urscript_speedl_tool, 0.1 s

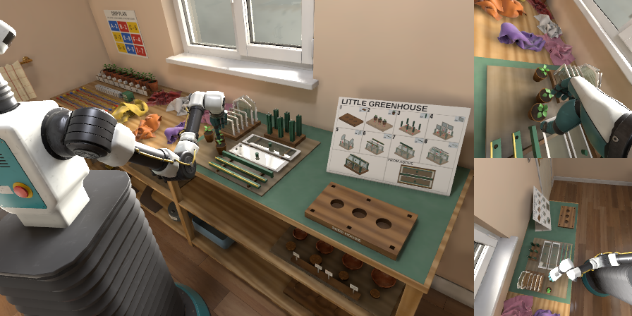R -174 667 1161, 0 100 0, -12 0 99, 66, tips 15 7 125, 21 87 126, 4 87 125, -12 88 122, -28 90 109. Base. Camera 1555, -7 58 81, 99 13 0

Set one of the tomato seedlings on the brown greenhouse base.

speedl(in_tool([0.000, -0.001, -0.011, 0.06, -0.05, 0.68]), a=5)
rq_move(80)
set_thumb([0.000, 0.000, 0.000])
set_index([0.000, 0.000, 0.000])
set_middle([0.000, 0.000, 0.000])
set_ring([0.000, 0.000, 0.000])
set_little([0.000, 0.000, 0.000])
set_base([0.000, 0.000, 0.00])
